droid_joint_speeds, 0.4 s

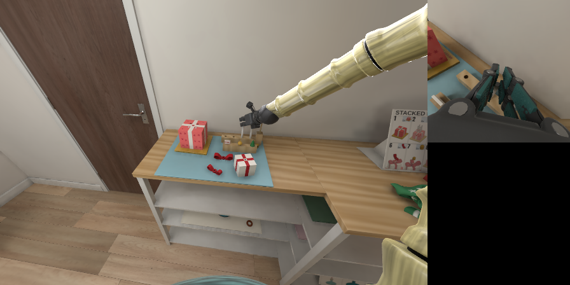R joints 149 27 9 114 9 16 139, 858 -283 156, 81 16 -56, 19 -98 0, 11. Torso joints 578. Camera 138 -13 543, 81 -11 -58, -13 -99 0

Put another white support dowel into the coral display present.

[0.21, -0.20, -0.05, -0.06, 0.21, -0.23, 0.01, 0.92, 0.000]
